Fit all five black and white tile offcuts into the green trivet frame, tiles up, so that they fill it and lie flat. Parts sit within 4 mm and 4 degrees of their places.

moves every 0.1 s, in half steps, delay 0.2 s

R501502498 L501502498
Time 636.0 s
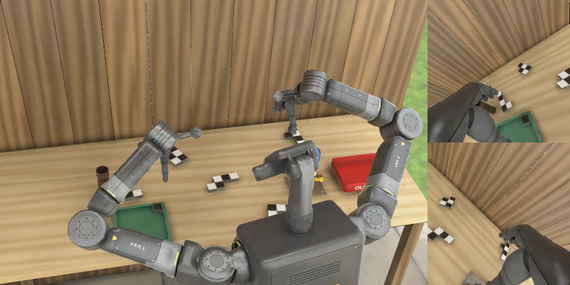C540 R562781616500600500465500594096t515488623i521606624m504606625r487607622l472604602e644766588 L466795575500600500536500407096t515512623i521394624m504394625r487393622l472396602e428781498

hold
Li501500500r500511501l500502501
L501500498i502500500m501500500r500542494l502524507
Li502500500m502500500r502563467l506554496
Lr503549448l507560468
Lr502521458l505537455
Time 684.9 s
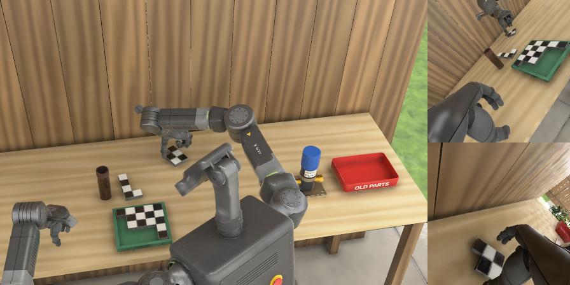C540 R473843648500600500577500564078t515500625i524593626m507593625r490540566l478539559e528781608 L397825532501600500484500401037t515480625i523427625m507428625r490460566l479461559e395796433

R502530501t500504500i500496500m500495500
R502520501t500504500i500495500m500495500
R503510500t500504500i500495500m500495500
Rt500504500i500495500m500495500
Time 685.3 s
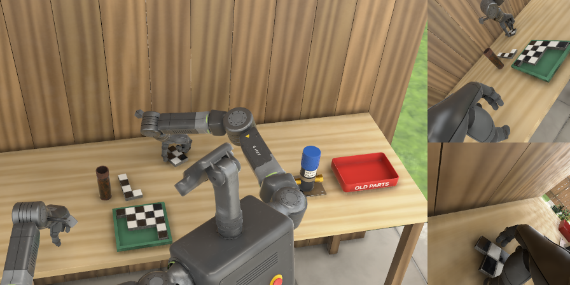C540 R473848648500600500577500564067t515505625i524588625m507586625r490540566l478539559e527784608 L397825532501600500484500401037t515480625i523427625m507428625r490460566l479461559e395796433

R503502500t500504500i500495500m500495500
Rt500504500i500495500m500495500
Rt500504500i500495500m500499500
Rt500499500i500495500m500501500
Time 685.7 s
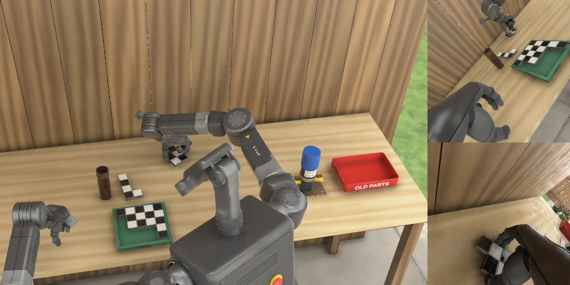C540 R473848648500600500577500564057t515509625i524581626m507581626r490540566l478539559e527785608 L397825532501600500484500401037t515480625i523427625m507428625r490460566l479461559e395796433

Rt500503500i500499500m500497500
Rt501511500i500496500m500494499r500500498l501500498
Rt501518498i499494499m500491498r500500497
Rt501519498i499492499l501500497
Rt501519498i499491499m499490498r500500497
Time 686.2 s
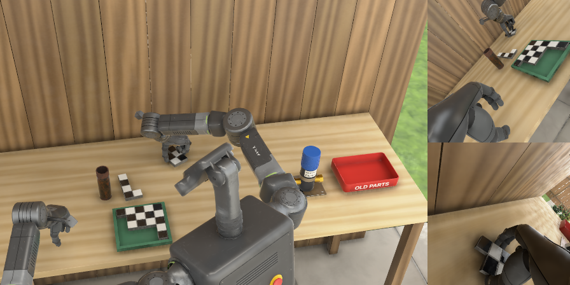C540 R473848648500600500577500564055t515510625i524580626m507580626r490540565l479539558e527785608 L397825532501600500484500401037t515480625i523427625m507428625r490460566l479461559e395796433

Rr500500497l500500498
Rr500500497l500500498
R504496498m500490498r500500497l500500498
R503486497
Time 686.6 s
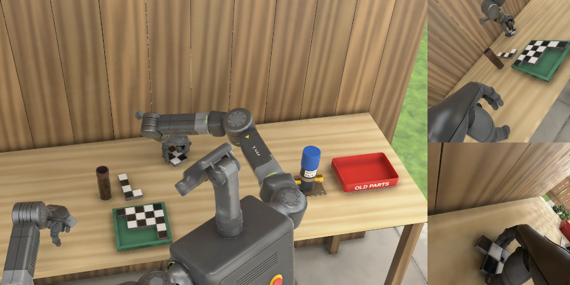C540 R473849648500600500577500564054t515511625i523580625m506580625r490540561l479539555e527785608 L397825532501600500484500401037t515480625i523427625m507428625r490460566l479461559e395796433

R501466490501496498500r500501497l500501498
R497448479501490498500e510462495
R492440454500480500500e517452496
R487444423500472500500t500518498r499501499l500501499e517452496
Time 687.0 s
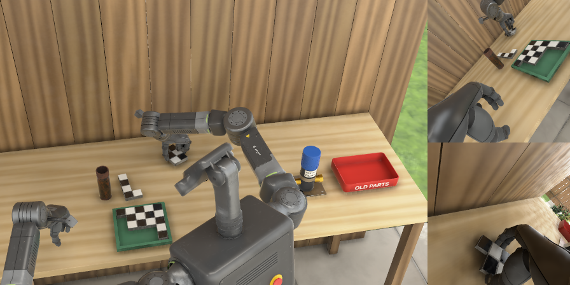C540 R473843647501600500575499566054t515511625i523580625m506579625r491541558l479540553e528781608 L397825532501600500484500401037t515480625i523427625m507428625r490460566l479461559e395796433

R481462399500466500500e517462496
R478480387500464500500e510472495
R477494386499464502500r500501499l500501499e495464488
R477500383497464500500e484458481
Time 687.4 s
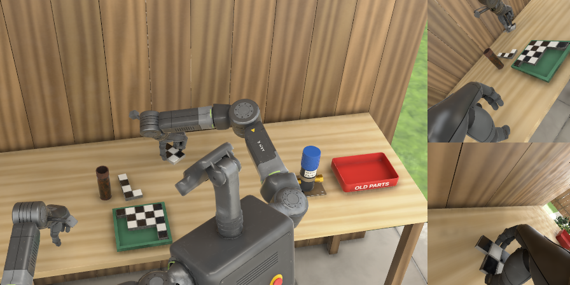C540 R470835632500600501562499579054t515511625i523579625m506579625r490541557l478541552e532774607 L397825532501600500484500401037t515480625i523427625m507428625r490460566l479461559e396796433

R478502384498464499500e481464479
R478500381498462499500e474476481
R478502384500464500500e467484480
R478502384499464502500e464484477
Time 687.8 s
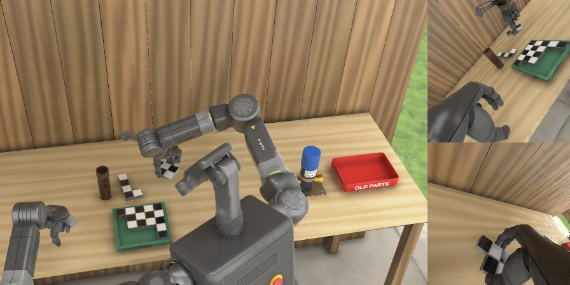C540 R465835610500600501541499591054t515511625i523579625m506579625r490542556l478542551e528767604 L397825532501600500484500401037t515480625i523427625m507428625r490460566l479461559e395796434

R478502384499464502500
R477500383498462499500
R477502383498462499500
R478502384498464499500
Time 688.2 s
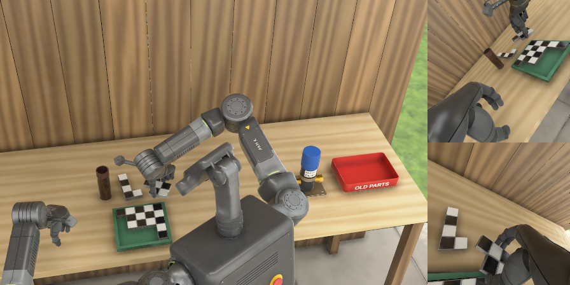C540 R460835588500600501518499598054t515511625i523579625m506579625r490542556l478542551e520765599 L397825532501600500484500401037t515480625i523427625m507428625r490460566l479461559e396796433

R480506391499466502500
R482510398500468500500e449494459
R485516413499472502500e456496462
R489524433500476500500
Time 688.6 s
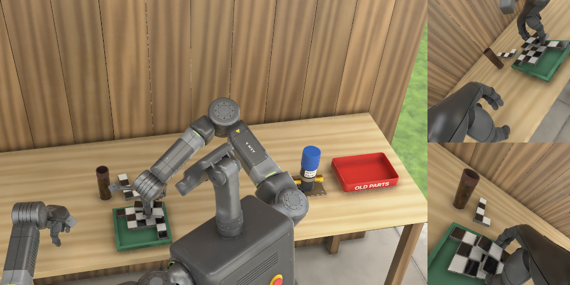C540 R456835566500600501494499600054t515511625i523579625m506579625r490542556l478542551e510765592 L397825532501600500484500401037t515480625i523427625m507428625r490460566l479461559e395796434

R492526457499484502500
R498526477500490500500
R501518493
hold
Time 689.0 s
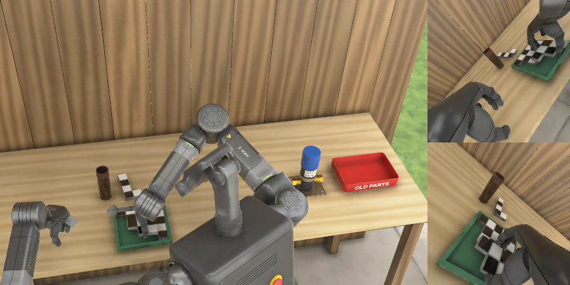C540 R453840554500600501480499598054t515511625i523579625m506579625r490542556l478542551e504766587 L397825532501600500484500401037t515480625i523427625m507428625r490460566l479461559e395796434

hold
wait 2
R503504503498500499500
R503508503
R503510503
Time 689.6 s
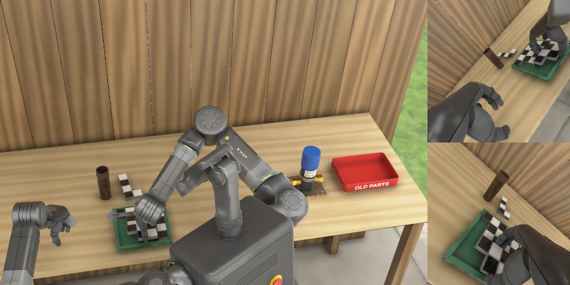C540 R453841554500600501479499598054t515511625i523579625m506579625r490542556l478542551e503767587 L397825532501600500484500401037t515480625i523427625m507428625r490460566l479461559e395796434

R504508501
R503508500
R503506500
R504504501
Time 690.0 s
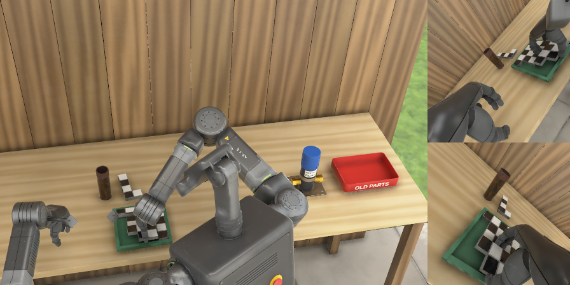C540 R453843554501600500479500598054t515511625i523579625m506579625r490542556l478542551e503768588 L397825532501600500484500401037t515480625i523427625m507428625r490460566l479461559e395796434

R506502502502500501500
R507506501513500503500
R505508497522500505500e472504471
R504506493520500504500e474506475
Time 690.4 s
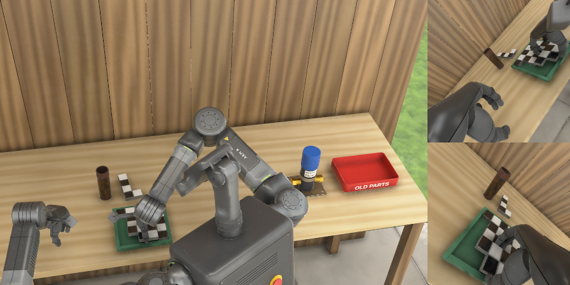C540 R454844555500600502479498598054t515511625i523579625m506579625r490542556l478542551e503768587 L397825532501600500484500401037t515480625i523427625m507428625r490460566l479461559e395796434

hold
R503502500497500500500
R503502503
hold
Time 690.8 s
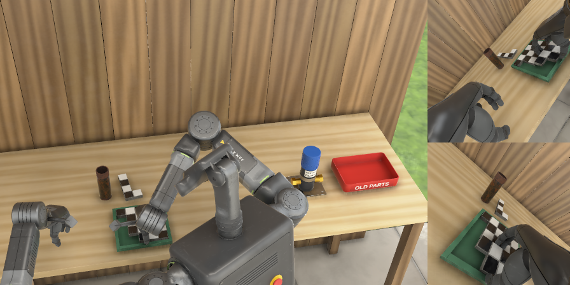C540 R454844554498599511479489597054t515511625i523579625m506580625r490542556l478542551e500769584 L397825532501600500484500401037t515480625i523427625m507428625r490460566l479461559e395796434

hold
hold
hold
Rt500515498i500493499m500492498r500501500
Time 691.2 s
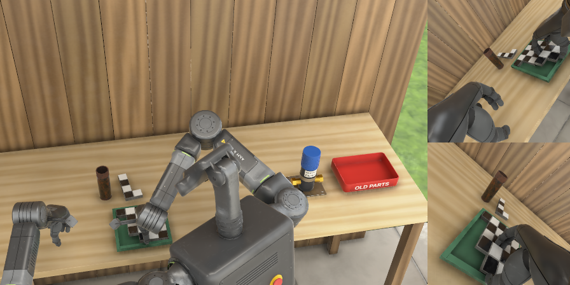C540 R454844554499600509479491597054t515511625i523579625m506580625r490542556l478542551e500769585 L397825532501600500484500401037t515480625i523427625m507428625r490460566l479461559e395796434

Rt500506500i500497500m500497500
Rt500499500i500501500m500501500r500499500
Rt500499500i500502500r500499500
Rt500499500i500502500m500502500
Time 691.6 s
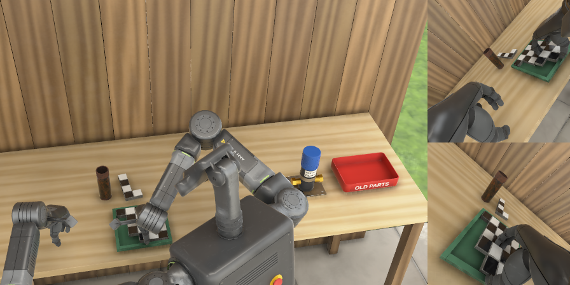C540 R454844554499600509479491597056t514509625i524580626m506580626r490543556l478542551e500769585 L397825532501600500484500401037t515480625i523427625m507428625r490460566l479461559e395796434

Rt500498500i500502500m500502500
Rt500496500i500506500m500507500r500500503l500498503 L503500500
Rt500498500r500499503l500499503
Rr500499507l501498506
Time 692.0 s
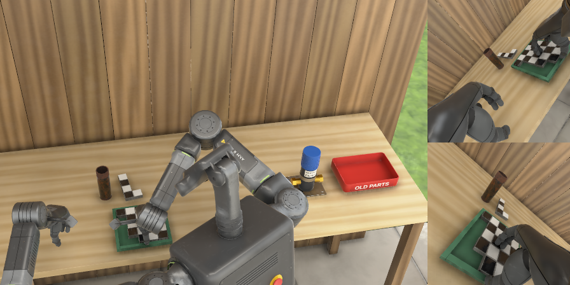C540 R454844554499600509479491597062t514507625i524584626m506584626r490542557l478541552e500769585 L397825532501600500484500401037t515480625i523427625m507428625r490460566l479461559e395796434

Rl500500503
Rl500500503
Rr500500502l500500502
Rt501500500r500500502
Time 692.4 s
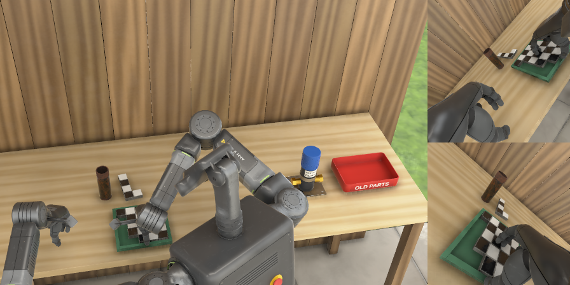C540 R454844554499600509479491597066t515506624i524587625m506588626r490541565l478540558e500769585 L397825532501600500484500401037t515480625i523427625m507428625r490460566l479461559e395796434

hold
Rr500500501l501500501
hold
R502498501t500505500i500495500m500495500l501499501
R502488501l500499501
R504474511500496500500i500495500m500495500e517494514
R506464524500488500500t500501500i500499500m500499500
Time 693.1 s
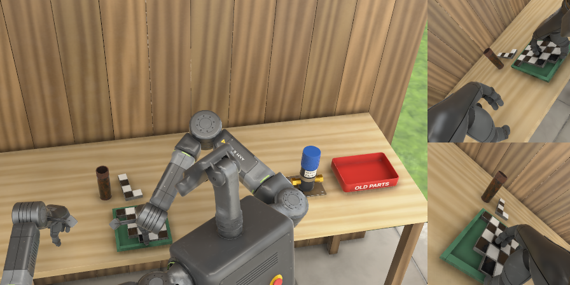C540 R454843554499600509479491597058t515510625i524583625m506583626r490541566l479539560e500769585 L397825532501600500484500401037t515480625i523427625m507428625r490460566l479461559e395796434

R507464541500478500500t500506500i500497500m500497499r500500499l500500499
R510468556498468499500t500499500i500499500m500499500r500500501l501500500
R511478564497462500500t500506500i500496500m500496500r500500499l500500499
R511488570497458500500t499500500i500501500m500500501r500500501l500500501
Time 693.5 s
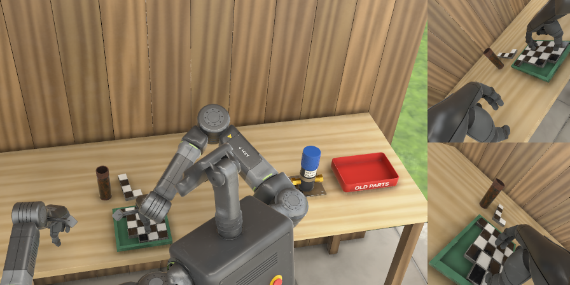C540 R455837561498600509467491594053t515513625i524580626m506581625r490540565l479539559e509766592 L397825532501600500484500401037t515480625i523427625m507428625r490460566l479461559e395796434

R510494572497456500500i500501500m500501500
R511498573498456499500t500498500m500501500
R511500573498458499500
R511502573498458499500
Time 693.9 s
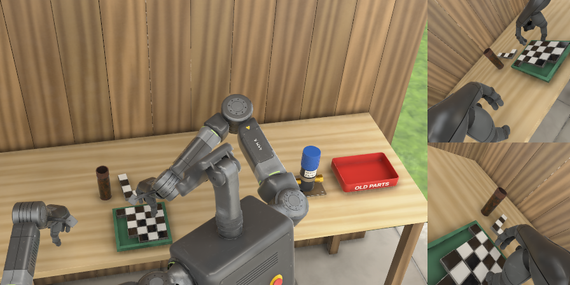C540 R456835576497600506439494579053t515513625i524581626m506581626r490540566l479539560e528767604 L397825532501600500484500401037t515480625i523427625m507428625r490460566l479461559e395796434

R510502572498458499500
R510500572498458499500
R507500572498456499500
R501500572498456499500
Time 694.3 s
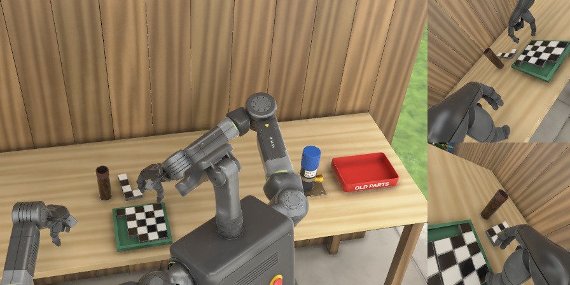C540 R458835590497600503420495559053t515513625i524581626m506581626r490540566l479539560e546771610 L397825532501600500484500401037t515480625i523427625m507428625r490460566l479461559e395796434

R493502570498456499500
R484502568500458500500
R473502566500458500500
R461500558500458500500
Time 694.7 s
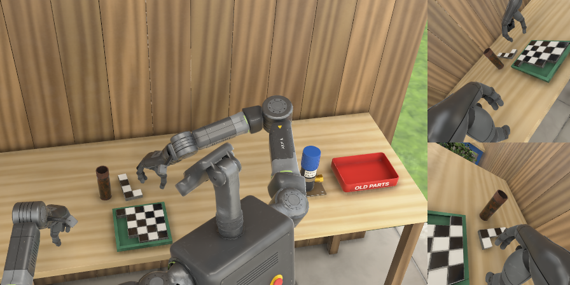C540 R455835603497600501406497534053t515513625i524581626m506581626r490540566l479539560e556776612 L397825532501600500484500401037t515480625i523427625m507428625r490460566l479461559e395796434

R448500548501456498500e459516502
R442500537501456498500e445520500
R438502529501456498500e432522497
R435504524500456497500
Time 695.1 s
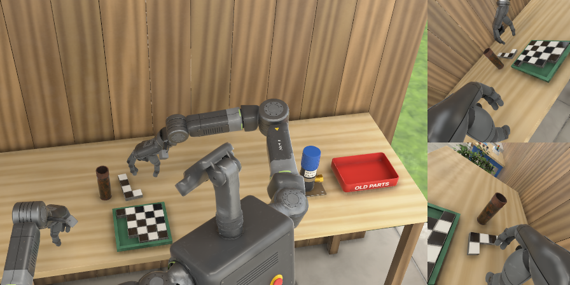C540 R447835612498600500401498510053t515513625i524581626m506581626r490540566l479539560e550779613 L397825532501600500484500401037t515480625i523427625m507428625r490460566l479461559e395796434

R436510522501458498500
R442516519501460498500
R453522515501464498500
R467524511500470500500
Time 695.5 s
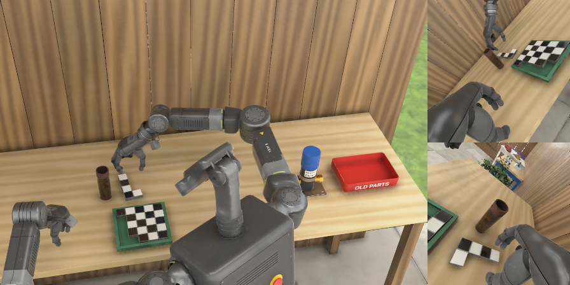C540 R434836616500600500401500483053t515513625i524581626m506581626r490540566l479539560e535786611 L397825532501600500484500401037t515480625i523427625m507428625r490460566l479461559e396796433

R481526507502480501500
R492524503502488501500
R499518502
hold
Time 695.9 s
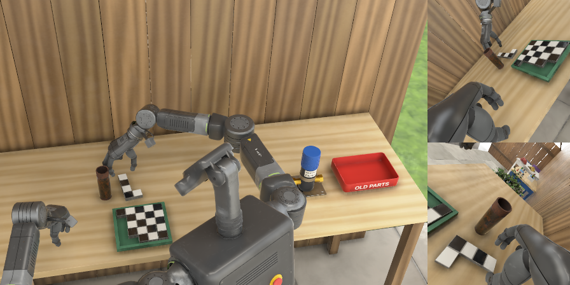C540 R429841617500600500405500467053t515513625i524581626m506581626r490540566l479539560e526792608 L397825532501600500484500401037t515480625i523427625m507428625r490460566l479461559e396796433

hold
hold
R503508500t500505500i500495500m500494500
R504518498
R504530498t500505500i500495500m500494500
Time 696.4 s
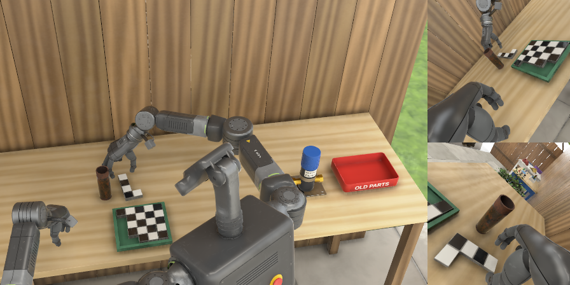C540 R429842618500600500405500467051t515514625i524580626m506579626r490540566l479539560e526793608 L397825532501600500484500401037t515480625i523427625m507428625r490460566l479461559e396796433

R504534498t500505500i500495500m500494500
R503530500t500504500i500495500m500494500
R503520500t500504500i500494500m500494500
Rt500505500i500494500m500494500
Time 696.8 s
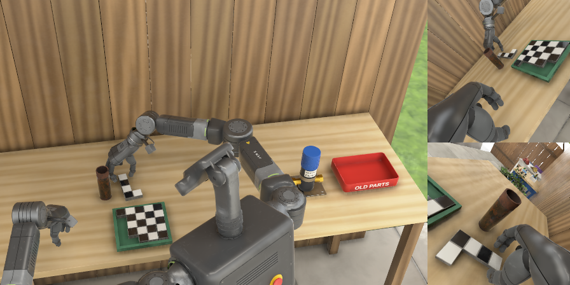C540 R429848618500600500405500467035t515520625i524572626m506570626r490540566l479539560e526796608 L397825532501600500484500401037t515480625i523427625m507428625r490460566l479461559e396796433

Rt500505500i500494500m500494500
Rt500505500i500494500m500494500
R503502500t500501500i500494500m500499500
Rt500503499i500499499m500498499l500500499
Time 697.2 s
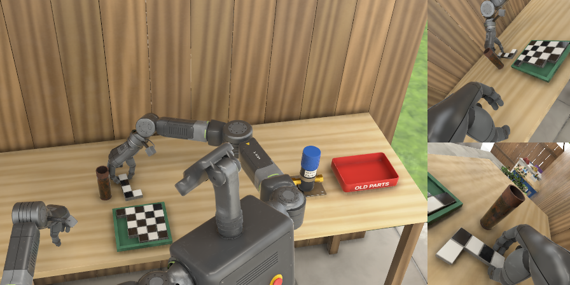C540 R429848618500600500405500467026t515523625i524565626m506564626r490540566l479539560e526797608 L397825532501600500484500401037t515480625i523427625m507428625r490460566l479461559e396796433

Rt500511498i499497499m500495498r500500499
Rt501518496i499494498m500492497r500500497l501500497
Rt501520494i499492497m499491496
Rt502519495i499491497m499490496r500500497l501501497
